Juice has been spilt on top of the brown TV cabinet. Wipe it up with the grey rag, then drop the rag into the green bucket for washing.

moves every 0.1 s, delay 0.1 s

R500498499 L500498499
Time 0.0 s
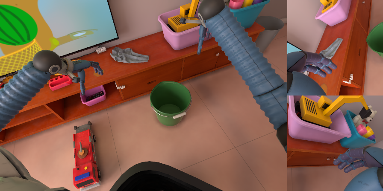C554 R557624411500600500544500590116t515473639i523611642m506611642r489611637e601618287 L421633370500600500456500410116t515527639i523389642m506389642r489388637e328609262

L501499503t500497501i500504500m500504500r500504500
R500498499 L503500510t500494502i500507500m500507500r500507500
L506501522t500491502i500510500m500510500r500510500
L508503533t500490501i500510500m500510500r500510500
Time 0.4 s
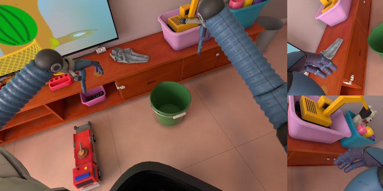C554 R557624411500600500544500590116t515473639i523611642m506611642r489611637e600618288 L422634373500600500456500410113t515522640i523395642m506395642r490394637e328608264

R501498499 L510505542t500491503i500511500m500511500r500511500
L511506547t500491501i500511500m500511500r500511500
L512506549t500489500i500511500m500511500r500511500
L512506549t500488500i500510500m500511500r500510500e509480547
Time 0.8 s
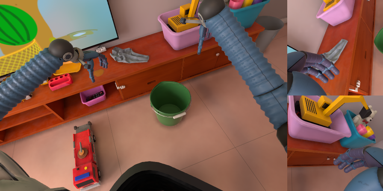C554 R558624411500600500544500590116t515473639i523611642m506611642r489611637e601617287 L425637389500600499456499410090t515512643i523407642m506407642r490406637e330602282

R500498499 L511505546t500496499i500510500m500510500r500510500e510480544
L510504543i500505500m500505500r500505500
L510505541t500495498i500504500m500504500r500504500e524517530
R500497499 L511505543501501499500m500502500e533534527
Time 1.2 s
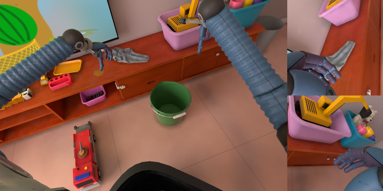C554 R557624410500600500544500590116t515473639i523611642m506611642r489611637e601618287 L430640411499600499456499410069t515504642i523419642m506419642r490419637e334594300

L512506545t500495501e537535529
L513506547t500497501i500503500m500501500
L513506549t500490502i500506499m500503499
L513506549t500499500i500501500m501500500
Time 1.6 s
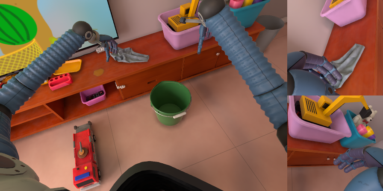C554 R557623410500600500544500590116t515473639i523611642m506611642r489611637e601617287 L435644431500600499456499410060t515497644i523422642m506421642r490420637e348605312

L513507549i500497500m500499500
L513508549
L513511548i500498500
L512517545
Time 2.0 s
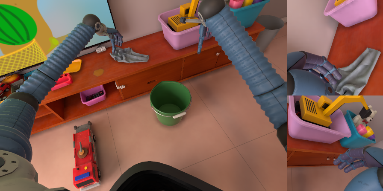C554 R557623410500600500544500590116t515473639i523611642m506611642r489611637e600617287 L440648452500600499456499410060t515496643i523421642m506421642r490420637e365612326

L511522543
L510529539
L509535533
L507538525
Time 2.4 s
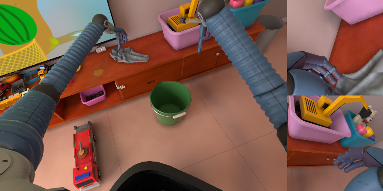C554 R557623410500600500544500590116t515473639i523611642m506611642r489611637e600617287 L444659470501600499456499410060t515496643i523421642m506421642r490420637e382615337

L506537518
L504529511
L503519506
L501508502
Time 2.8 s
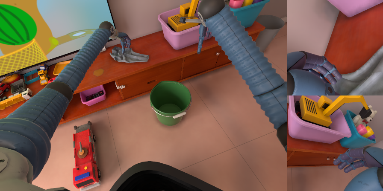C554 R557623410500600500544500590116t515473639i523611642m506611642r489611637e600617287 L445674478501600499456499410060t515496643i523421642m506421642r490420637e394618342

hold
hold
hold
L500498499
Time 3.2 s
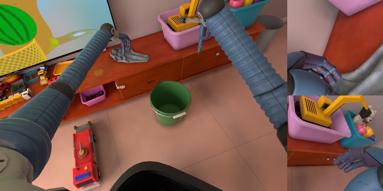C554 R557623410500600500544500590116t515473639i523611642m506611642r489611637e600617287 L446675478500600500456500410060t515496643i523421642m506421642r490420637e396618342

hold
L500497499
L500495498
hold
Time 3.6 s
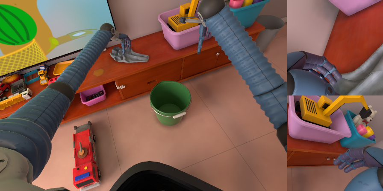C554 R557623410500600500544500590116t515473639i523611642m506611642r489611637e600617287 L445675478500600500456500410060t515496643i523421642m506421642r490420637e396618342

hold
hold
L500498499
L500500499
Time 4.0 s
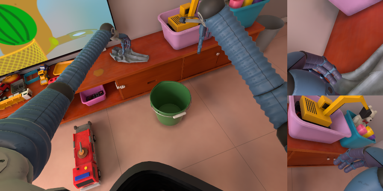C554 R557623410500600500544500590116t515473639i523611642m506611642r489611637e600617287 L445675478500600500456500410060t515496643i523421642m506421642r490420637e395618342

L500503499
L501504499
L501503499
L500503499
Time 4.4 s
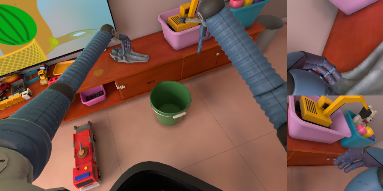C554 R557623410500600500544500590116t515473639i523611642m506611642r489611637e600617287 L446677478500600500456500410060t515496643i523421642m506421642r490420637e396619341

L499503499
L500503499
L500503500
L500503499
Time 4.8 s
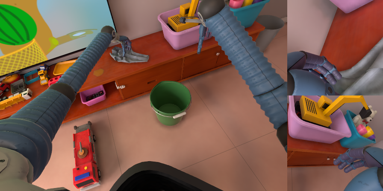C554 R557623410500600500544500590116t515473639i523611642m506611642r489611637e600617287 L446680478500600500456500410060t515496643i523421642m506421642r490420637e397620341

L500503499
L500503499
L500503499
L500503499
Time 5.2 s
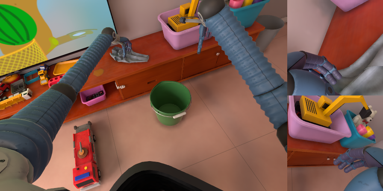C554 R557623410500600500544500590116t515473639i523611642m506611642r489611637e600617287 L445682478500600500456500410060t515496643i523421642m506421642r490420637e397620341

L500503499
L501503499
L501503499
L501503499
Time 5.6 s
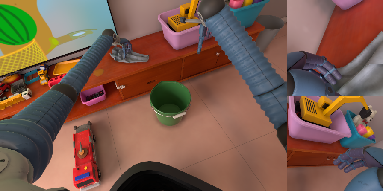C554 R557623410500600500544500590116t515473639i523611642m506611642r489611637e600617287 L445684478500600500456500410060t515496643i523421642m506421642r490420637e398621341

L500503499
L500504499
L500504499
L500503499
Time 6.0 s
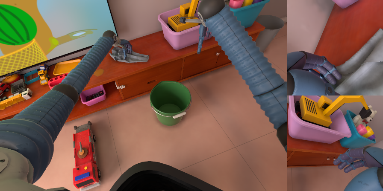C554 R557623410500600500544500590116t515473639i523611642m506611642r489611637e600617287 L445687478500600500456500410060t515496643i523421642m506421642r490420637e399621341

L500502499
L500503499
L500497499
Lt499499500
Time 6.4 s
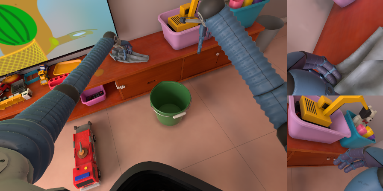C554 R557623410500600500544500590116t515473639i523611642m506611642r489611637e600617287 L445689479500600500456500410061t515497643i523421642m506421642r490420637e400622341

hold
hold
hold
hold
